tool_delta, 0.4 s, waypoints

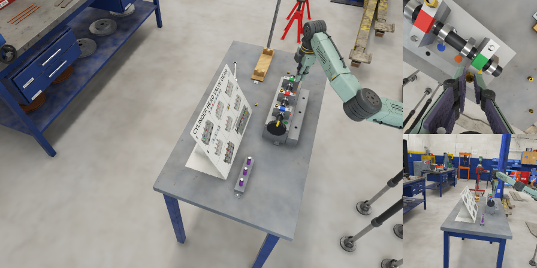R 438 924 1029, 0 100 0, -24 0 97, 12. Base. Camera 1107, -2 80 60, 100 3 0

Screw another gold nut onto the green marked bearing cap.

R500499500500500602495 B500500500
